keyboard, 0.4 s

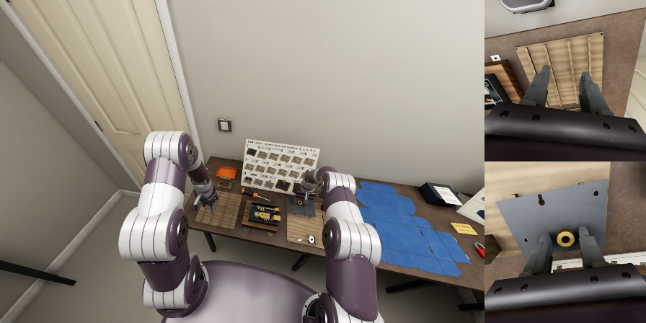R 330 808 488, 0 100 0, -99 0 17, 42. L -159 702 400, 0 100 0, -85 1 53, 46. Base. Camera 1748, 0 70 71, 100 0 0

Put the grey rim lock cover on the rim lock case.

R> f5
